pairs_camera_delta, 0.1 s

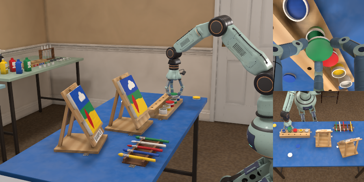R 230 12 2001, 2 97 26, 14 25 -96, 47, tips 0 -30 146, 28 16 146, -28 16 146. Base. Camera 608, -1 -97 -25

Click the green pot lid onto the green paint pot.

position x=-8 y=+1 z=+2 rotation rx=-0.2 ry=+0.4 rz=+0.1 grip=-15 thumb thumb_x=+0 thumb_y=+8 thumb_z=-2 index index_x=-11 index_y=-6 index_z=-3 middle middle_x=+11 middle_y=-6 middle_z=-3 | base forward=+0 left=+0 turn_left=+0.0
